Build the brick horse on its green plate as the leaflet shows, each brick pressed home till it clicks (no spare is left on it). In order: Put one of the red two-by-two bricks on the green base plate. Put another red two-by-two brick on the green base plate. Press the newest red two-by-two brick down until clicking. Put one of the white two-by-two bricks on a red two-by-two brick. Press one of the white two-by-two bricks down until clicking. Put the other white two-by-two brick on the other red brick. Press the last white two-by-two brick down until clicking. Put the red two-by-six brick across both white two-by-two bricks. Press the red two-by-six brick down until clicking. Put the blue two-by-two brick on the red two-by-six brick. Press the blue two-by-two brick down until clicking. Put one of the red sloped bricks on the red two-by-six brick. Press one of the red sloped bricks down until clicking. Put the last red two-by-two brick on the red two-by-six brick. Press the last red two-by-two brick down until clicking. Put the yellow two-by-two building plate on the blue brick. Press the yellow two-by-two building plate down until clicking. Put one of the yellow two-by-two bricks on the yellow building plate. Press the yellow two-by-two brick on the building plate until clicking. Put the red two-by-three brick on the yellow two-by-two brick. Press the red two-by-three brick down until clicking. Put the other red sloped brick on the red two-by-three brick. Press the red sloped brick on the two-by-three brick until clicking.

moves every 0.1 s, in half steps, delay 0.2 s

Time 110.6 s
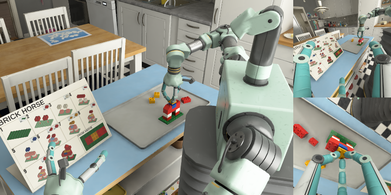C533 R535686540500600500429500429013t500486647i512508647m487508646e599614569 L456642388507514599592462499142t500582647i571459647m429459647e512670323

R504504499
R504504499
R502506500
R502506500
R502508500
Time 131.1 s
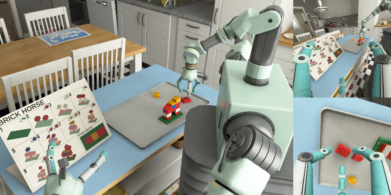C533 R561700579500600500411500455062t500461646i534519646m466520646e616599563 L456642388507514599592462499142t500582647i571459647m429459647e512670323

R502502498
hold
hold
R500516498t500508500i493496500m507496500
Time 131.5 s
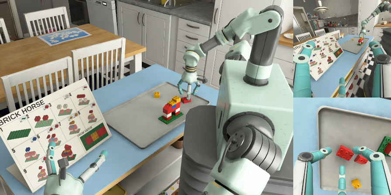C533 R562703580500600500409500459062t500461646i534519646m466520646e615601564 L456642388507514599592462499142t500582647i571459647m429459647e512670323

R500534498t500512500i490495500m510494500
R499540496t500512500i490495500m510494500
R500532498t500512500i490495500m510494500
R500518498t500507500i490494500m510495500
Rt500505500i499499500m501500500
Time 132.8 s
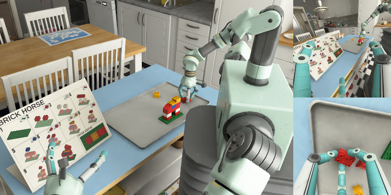C533 R561710580500600500408500460029t500480646i521511646m479511646e613604565 L456642388507514599592462499142t500582647i571459647m429459647e512670323

R497454490500448500500
R492450483500430500500
R489450475500412500500
R484454470500398500500e507484495
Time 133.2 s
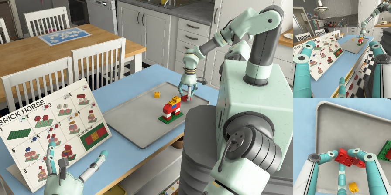C533 R561706579500600500414500449029t500480646i521512646m479511646e614602564 L456642388507514599592462499142t500582647i571459647m429459647e512670323

R482456468500390500500e505486495
R481460466500388500500e502490498
R479460464500386500500
R479462462500386500500
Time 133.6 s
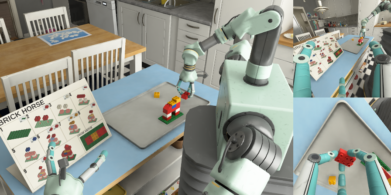C533 R559699575500600500450500414029t500480646i521512646m479511646e615599563 L456642388507514599592462499142t500582647i571459647m429459647e512670323

R479464460500386502500
R479464460500386502500i485495493m514494494
R479464460500388500500
R479464462500388500500
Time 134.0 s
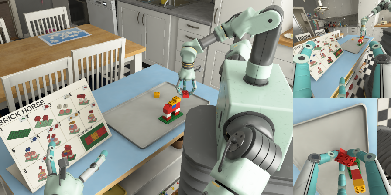C533 R556693570500600500508500400029t500480646i521512646m479511646e615596563 L456642388507514599592462499142t500582647i571459647m429459647e512670323

R479466460500388500500
R479466460500386500500
R479466460500386500500
R479464460500386500500e486500504
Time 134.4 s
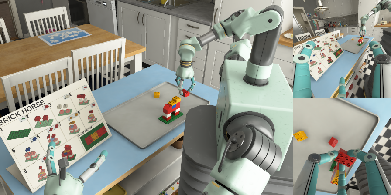C533 R552688564500600500563500423029t500480646i521512646m479511646e614594563 L456642388507514599592462499142t500582647i571459647m429459647e512670323

R479464462500386500500i486494494m515495494
R477466461498386500500
R477468461500386500500
R476472459498388500500
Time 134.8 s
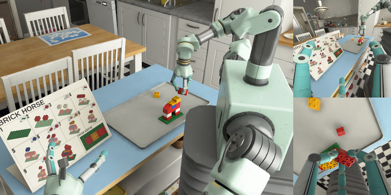C533 R548683558500600500596500473029t500480646i521512646m479512646e612593563 L456642388507514599592462499142t500582647i571459647m429459647e512670323

R476478457500394500500
R476488457500402500500
R481504464500418502500
R486516474500436500500
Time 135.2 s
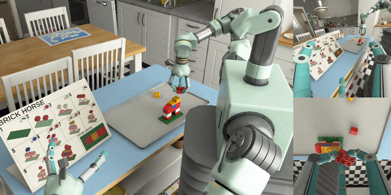C533 R545679552500600500595500532029t500480646i521512646m479512646e609593564 L456642388507514599592462499142t500582647i571459647m429459647e512670323

R494520485500460500500
R499516492500478500500
hold
hold
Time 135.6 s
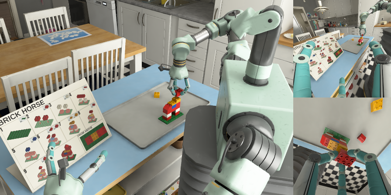C533 R542680547500600500575500566029t500480646i521512646m479512646e605596566 L456642388507514599592462499142t500582647i571459647m429459647e512670323

hold
Rt500508497i485495494m516495494
hold
hold
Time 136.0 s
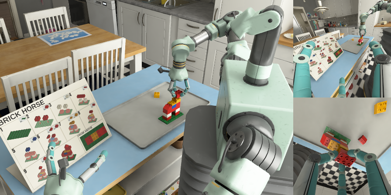C533 R542682547500600500572500569029t500480646i521512646m479512646e605597566 L456642388507514599592462499142t500582647i571459647m429459647e512670323

R502502498498498500500
R501504496
R501506496
R502506498500498502500
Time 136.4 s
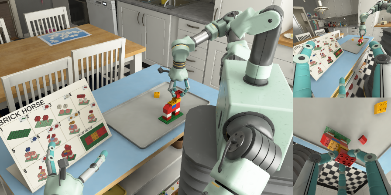C533 R542682547500600500572500569029t500481646i521513646m479513646e605597566 L456642388507514599592462499142t500582647i571459647m429459647e512670323

R502506498
R502506500
R502506498500500500500
R502508500
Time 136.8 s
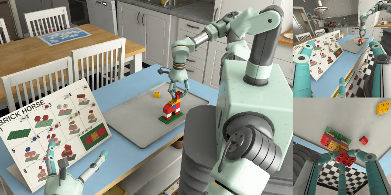C533 R541683547499600500572501570029t500481646i521513646m479513646e605598566 L456642388507514599592462499142t500582647i571459647m429459647e512670323

R502508498
R504510499
hold
Rt500506497i485495494
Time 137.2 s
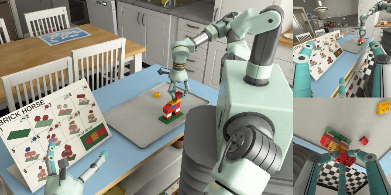C533 R541684547499600500572501570029t500481646i521513646m479513646e604598566 L457642388507514599592462499142t500582647i571459647m429459647e512670323

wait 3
R502502500t500503499i492497497m508497497
R502498500t500501500i499500500m501500500
R502492500t500499500i501501500m499501500
R504484499t500497500i502501500m498501500
R509472505502500500500t500496500i503502500m497502500
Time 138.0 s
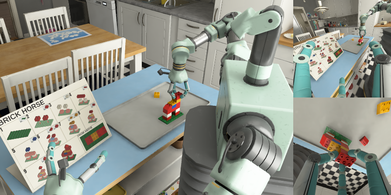C533 R541684547500600500572501570031t500481645i522514646m478513646e604598566 L456642388507514599592462499142t500582647i571459647m429459647e512670323

R515462510t500492501i505503500m495503500
R525466521t500492501i504502500e526466486
R532476528t500493501i502500500m498501500
R532490528
